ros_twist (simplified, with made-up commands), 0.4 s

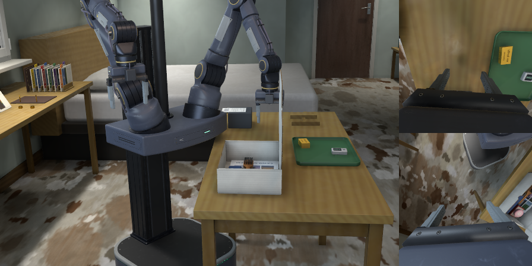R 268 -371 294, 0 0 -100, 30 96 0, 100. L 369 225 122, 0 -1 -100, 81 59 -1, 75. Base. Camera 1513 -1222 643, -70 65 -30, 69 72 -4

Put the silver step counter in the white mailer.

right_twist: {linear: {x: 0.001, y: 0.001, z: 0.000}, angular: {x: 0.00, y: 0.00, z: 0.00}}
right_gripper: {position: 0.100}
left_twist: {linear: {x: 0.179, y: 0.139, z: -0.045}, angular: {x: 0.01, y: 0.00, z: -0.02}}
left_gripper: {position: 0.075}
cmd_vel: {linear: {x: 0.000, y: 0.000}, angular: {z: 0.000}}
